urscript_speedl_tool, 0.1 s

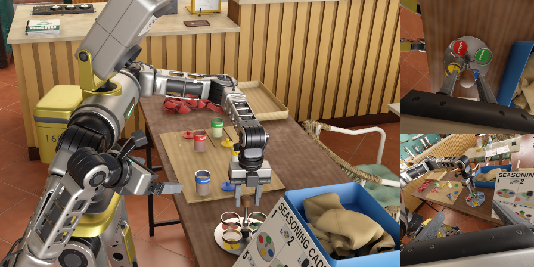R -84 579 930, 55 48 68, 73 11 -67, 110. L 146 817 1178, -1 100 1, 100 1 9, 44. Base. Camera 949, 1 46 89, 100 -2 0

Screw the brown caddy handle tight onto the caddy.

speedl(in_tool([0.000, 0.000, 0.000, 0.00, 0.00, 0.00]), a=5) # right
rq_move(0) # right
speedl(in_tool([0.000, 0.000, 0.000, 0.00, -0.01, -2.21]), a=5) # left
rq_move(152) # left
set_base([0.000, 0.000, 0.00])
